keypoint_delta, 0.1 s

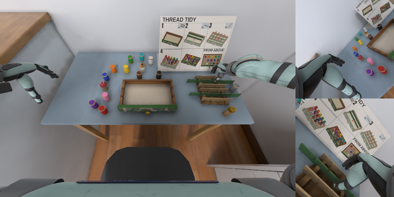R 382 459 427, 0 100 7, 4 -7 100, 45, tips 13 10 105, 18 67 106, 4 68 105. L -322 274 207, 0 100 0, 0 0 -100, 81, tips 13 10 103, 18 -89 104, 3 -89 105. Base. Head 0 52. Camera 532, 0 86 52, 100 0 0

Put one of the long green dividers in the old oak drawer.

R500503500501499522499502479t500511500i500487500m500488500 L499500500501500499501500499 B500500500
